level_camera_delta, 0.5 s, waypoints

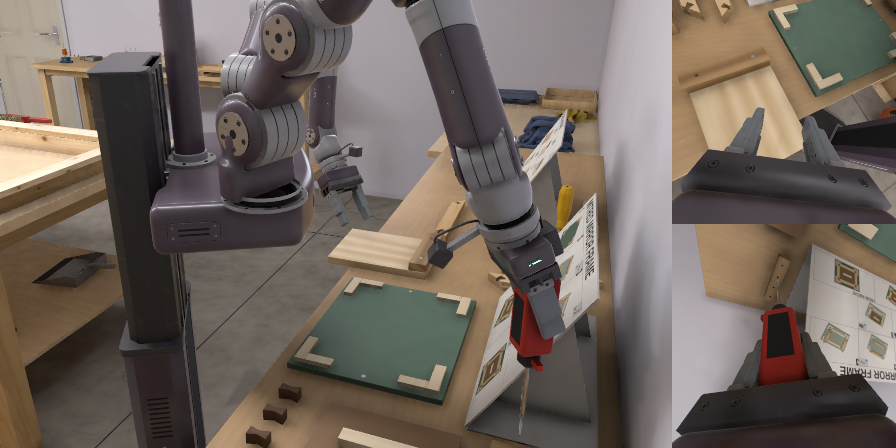R 255 399 644, 40 91 5, -15 1 99, 46. L 45 551 1324, 37 76 -54, -83 1 -56, 54. Base. Camera 659, 0 39 92, 100 0 0

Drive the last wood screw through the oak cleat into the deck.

R447487611501496501490 L500500501500500500500 B500500500
